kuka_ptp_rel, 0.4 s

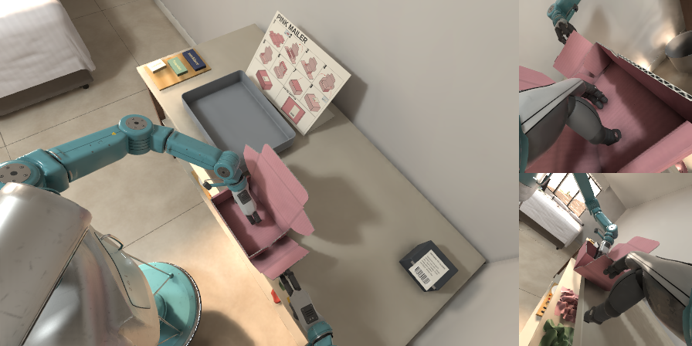R joints 26 51 -10 85 116 -76 -77, 474 -295 877, 13 48 -87, 22 84 50, 82, tips 16 -2 124, 21 95 127, 4 95 125. L joints 77 19 -84 76 90 -49 -47, 535 -10 817, 15 -1 -99, 4 100 -1, 59, tips 14 -13 124, 21 -89 125, 4 -85 125. Torso joints 263. Base. Camera 304 -245 1767, 34 31 -89, 79 -60 9

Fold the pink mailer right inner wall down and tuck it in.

R: PTP_REL {A1 16.61, A2 -4.10, A3 -10.63, A4 -0.93, A5 -8.87, A6 -5.78, A7 8.61}
R: GRIP(53.2)
R: SET_thumb({thumb_x 1.1, thumb_y 25.6, thumb_z -0.8})
R: SET_index({index_x 0.0, index_y -9.6, index_z 1.8})
R: SET_middle({middle_x 0.1, middle_y -10.1, middle_z -0.9})
L: PTP_REL {A1 0.02, A2 0.00, A3 -0.03, A4 0.06, A5 -0.05, A6 0.01, A7 0.09}
L: GRIP(63.1)
L: SET_thumb({thumb_x 0.8, thumb_y 1.4, thumb_z 0.7})
L: SET_middle({middle_x -0.1, middle_y -1.1, middle_z 0.0})
